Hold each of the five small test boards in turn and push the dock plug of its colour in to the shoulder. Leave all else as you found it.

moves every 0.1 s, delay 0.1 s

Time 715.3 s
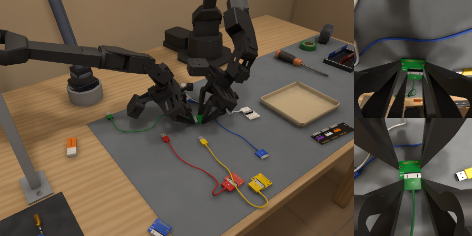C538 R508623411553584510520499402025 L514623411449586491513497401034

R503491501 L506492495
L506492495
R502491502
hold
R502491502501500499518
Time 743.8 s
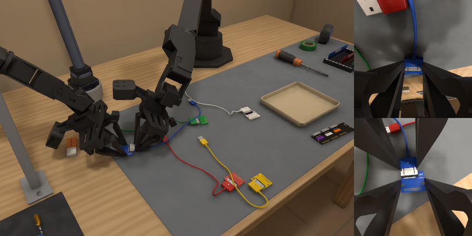C538 R467624383553585507516499401034 L473622383448584485515491401025

hold
L498469492493500500500
L498468493
L498468493492500499500
hold
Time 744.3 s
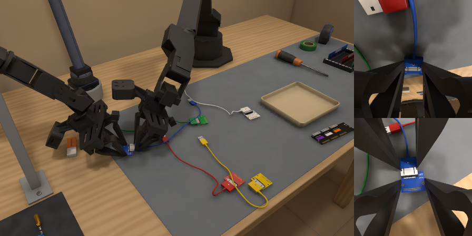C538 R467624384553585507516498401034 L473622383449585485515491402025

hold
R506489503502500497500 L482473499494503501500
R509486502503500495500 L468477506495506503500
R511485502 L458478510495508503500
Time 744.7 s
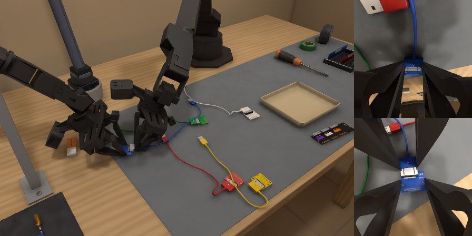C538 R467624384553585507516498401034 L473622383451586484514490402025

R513483501503500494500 L451477513495509504500
R513483501504501494500 L449477513495509504500
L449477513
hold
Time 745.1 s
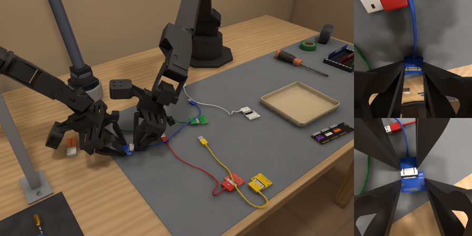C538 R467624384553585508517498401034 L473622383451586484513489401025

R512484501503501494500 L452477512495508504500
R509486501502501495500 L467479506495505503500
R505489501501500497500 L483480499496501503500
R503491501 L492481496496499503500
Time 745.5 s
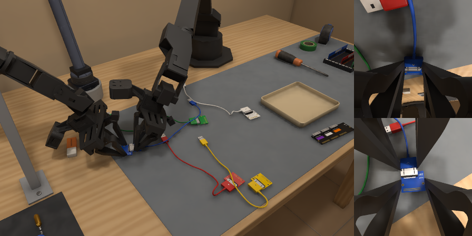C538 R467624384553585508517499401034 L473622383451586484513489401025

R502492501501500498500 L498481494496498503500
L500481494
L500481494496498502500
R501492501
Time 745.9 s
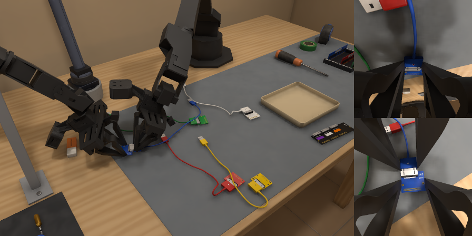C538 R467624384553585508516499401034 L473622383451586484513489402025

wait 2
R503491501 L499482495496499501510
R503490501 L497482495496499501508
R502493501
R501498500501500499500 L497483496
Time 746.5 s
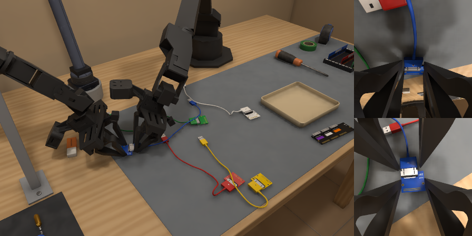C538 R467624384553585508516499401034 L473622383451585483514489402033

R500500500502500499500 L499487496498501504500
R500501500 L501491495501501508500
R499502500502500499500 L503492495503502512500
R499502499 L505494495504501514500
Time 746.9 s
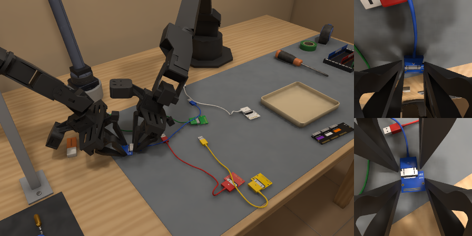C538 R467624384553584509516500401034 L472622383449584484513489401033

L504494495503501513500
L502492495502501511500
L501492495
hold
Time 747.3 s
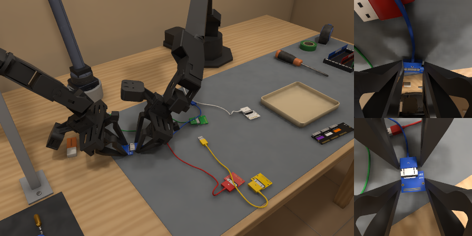C538 R467624384554584509517500401034 L474622383439578489512496401033

hold
hold
L500482496496499500500
L500473496494499499500
L500471497494499498500
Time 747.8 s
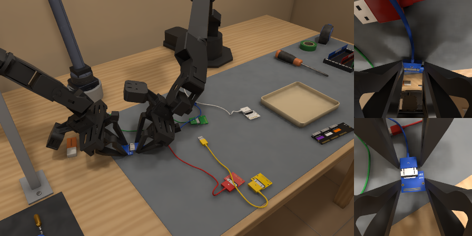C538 R467624384554584510517500401034 L474622383436576490512498401033

hold
L498470496494500499500
hold
hold
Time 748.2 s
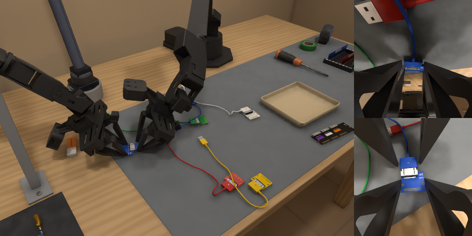C538 R467624384554584510517501401034 L474621383438578490513497401033

hold
L498473494494500501467
hold
hold
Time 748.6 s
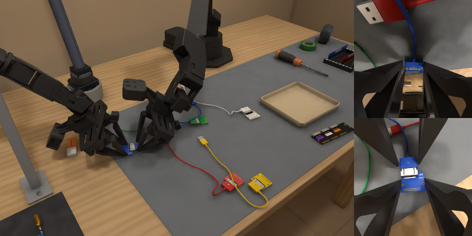C538 R467624384554584510517500401034 L474621383438578490512497401026

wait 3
R502499499502501499500 L481476501495503502500
R506496499503501498500 L466478506496506503500
R508494499503501497500 L456478509496507504500
R509493499503502496500 L449477512496508504500
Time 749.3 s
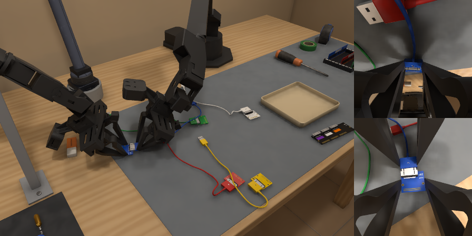C538 R467624384554584510517501401034 L474621383439578490512497401025

L448477512
L447477512496508505500
R509493498
R508493498503502497500 L453477511
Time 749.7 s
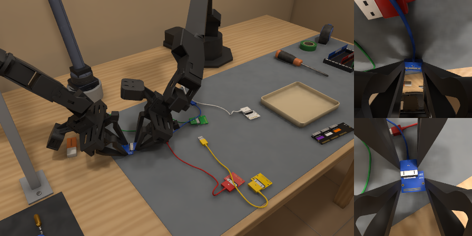C538 R468624384555583510517501401034 L473621383439578490512497401025

R504497498502502499500 L469479504496505504500
R500500498501501500500 L487480497496502502500
R498502498500501501500 L495481494496500502500
R496503498500501502500 L501482492496499501500
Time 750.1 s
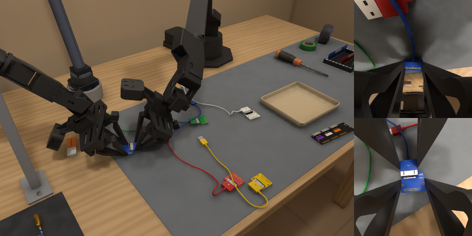C538 R468624384555583510517501402034 L473621383439578490512496401025

L502482492
hold
hold
L500482493496499501518
L498482494
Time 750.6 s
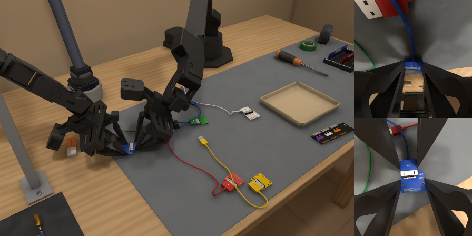C538 R468624384554583511518501402034 L473621383439578490512497401025

L498482495
L498481495
L501474496495500501500
L505466497
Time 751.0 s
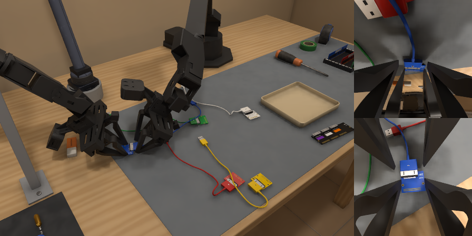C538 R468624384554583511518501402034 L473621383439578489513497401043

L511459499
L516453499
L516454499
L513459499
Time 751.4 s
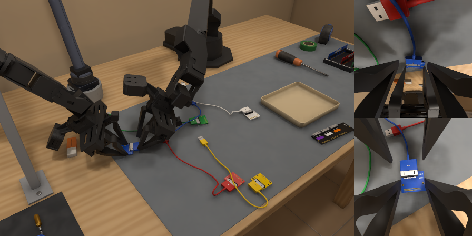C538 R468624384554583511518501402034 L476618384439578490512497401043

L508465498
hold
hold
hold
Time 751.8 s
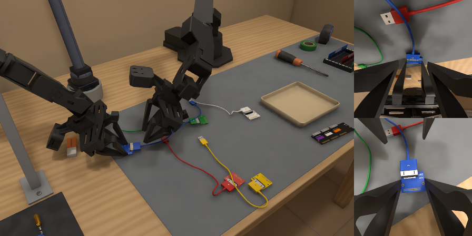C538 R468624384554583511518501402034 L479614384439578490512497401043

R496503498500502502514
hold
hold
hold
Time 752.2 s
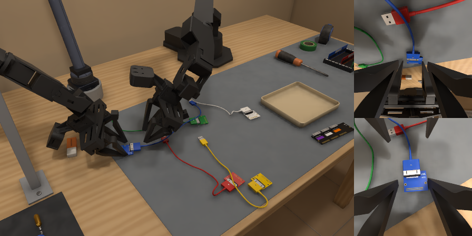C538 R467624385554583511519501402047 L479614384439578490512497401043

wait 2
R498490496501502499500 L507471500495499499500
R498477499501501497500 L515468505496499497500
R495468499 L529465514497498493500
R492460498 L541463522498498490500
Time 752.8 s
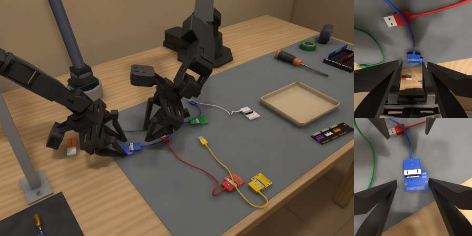C538 R467624385554584511518501402048 L480613385440579490512497401043

R490456498 L549464527498498488500
R488457497 L553465530498498486500
R487458497 L554467532499498485500
R486459498 L554469532499497485500
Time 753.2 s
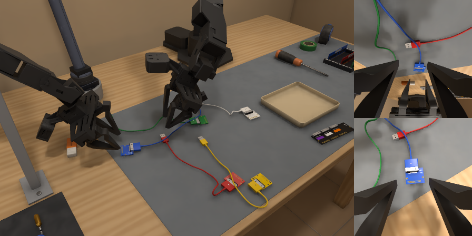C538 R463616384554583510518501402048 L493609393450586491514498401043

R485459497 L554470533499497485500
R485460496 L553471532499497485500
R487463495 L550472530499498486500
R488466495 L544474526499498488500
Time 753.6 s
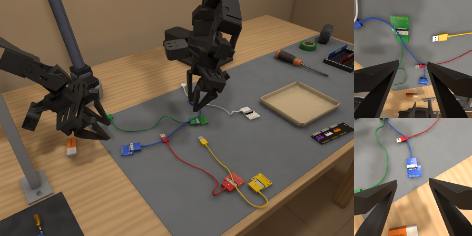C538 R459608383554583511518501402048 L510605403465593493516499401043

R491472496501500497500 L534477520499499491500
R494477496 L524480513498499493500
L514482508
R498485498 L508484504
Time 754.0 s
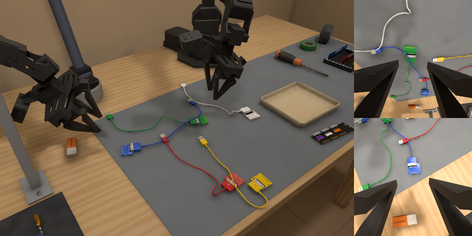C538 R456602382554583511518501402048 L521602410476597496517500401043

hold
R500487499
L501485500
hold
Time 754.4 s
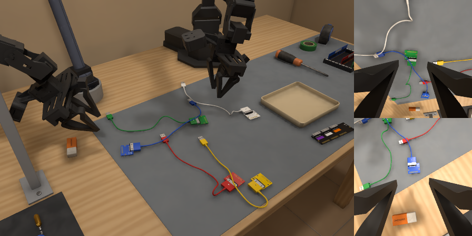C538 R455601381554583511518501402048 L523602411477597496517500401043

hold
hold
hold
hold
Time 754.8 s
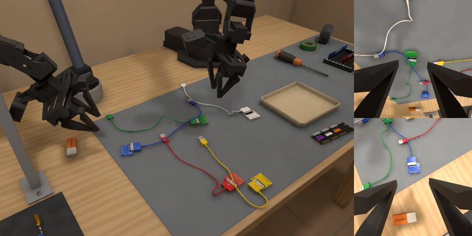C538 R455602381554583511518501402048 L523602411477597496517500401043

hold
hold
hold
hold
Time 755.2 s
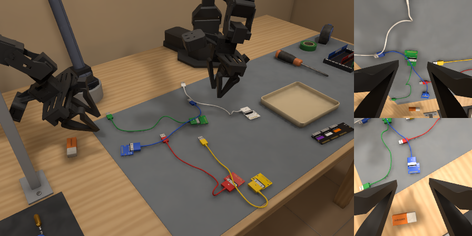C538 R455602381554583511518501402048 L523602411477597496517500401043

done
